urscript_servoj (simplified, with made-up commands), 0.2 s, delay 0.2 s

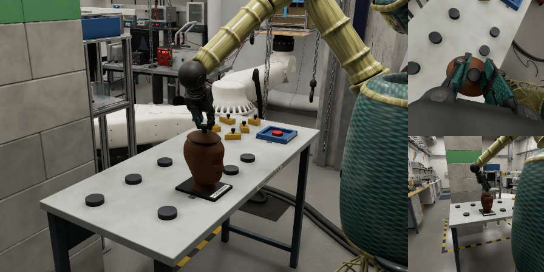R joints 146 5 37 106 126 81 148, 663 -95 261, 2 -59 -81, -100 -3 0, 29. Torso joints 639. Base. Camera 228 1158 686, 31 -89 -34, -94 -33 1
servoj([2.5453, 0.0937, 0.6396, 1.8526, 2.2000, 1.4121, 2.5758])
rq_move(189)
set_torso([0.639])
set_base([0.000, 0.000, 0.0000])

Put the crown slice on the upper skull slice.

servoj([2.5363, 0.0895, 0.6353, 1.8603, 2.1941, 1.3982, 2.5874])
rq_move(255)
set_base([0.000, 0.000, 0.0002])
